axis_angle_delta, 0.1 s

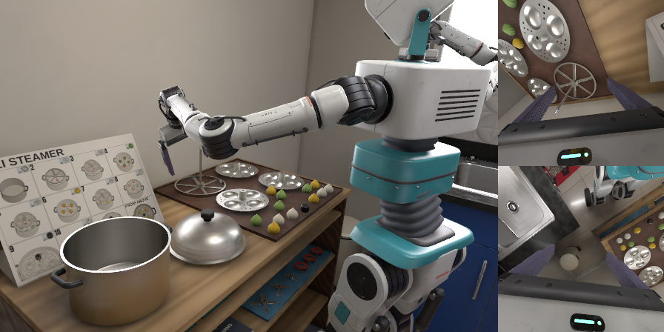R 300 -350 397, 0 0 -100, 34 94 0, 128. L 572 418 152, 28 -31 -91, -4 94 -34, 128. Base. Camera -519 868 558, 80 -51 -33, -52 -85 5

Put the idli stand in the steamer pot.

right position: 0.0 0.0 0.0; rotation: 0.88 0.45 -0.14 0.1
left position: 3.6 -4.4 0.2; rotation: 0.92 0.09 -0.38 3.9
base: 0.0 0.0 0.0
